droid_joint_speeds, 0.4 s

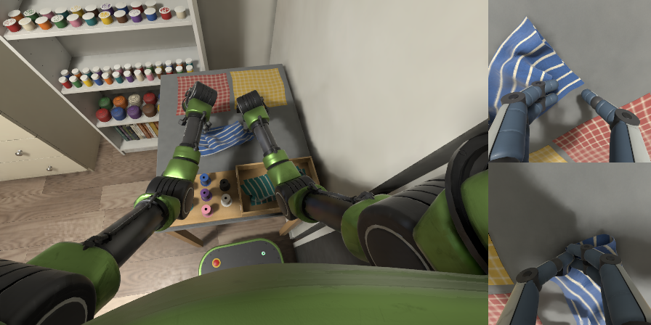R joints -11 20 79 -14 -61 -158, 648 -132 15, -1 0 -100, -99 14 1, 0, tips 0 -4 142, 12 5 145, -12 7 143. L joints -20 31 67 -35 -80 -115, 664 73 42, -1 -1 -100, 72 69 -2, 35, tips 0 27 145, 12 -25 147, -12 -25 147. Torso joints 603. Base. Camera 95 -12 808, 43 -8 -90, -18 -98 0

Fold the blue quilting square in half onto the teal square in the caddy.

[0.00, 0.00, 0.00, 0.00, 0.00, 0.00, 1.00, 0.000, 0.000, 0.000, 0.000, 0.000, 0.000, 0.000, 0.000, 0.000, -0.03, 0.14, -0.21, -0.13, -0.36, 0.58, 0.73, 0.000, 0.000, 0.000, 0.000, 0.000, 0.000, 0.000, 0.000, 0.000, 0.000, 0.000, 0.000, 0.000]
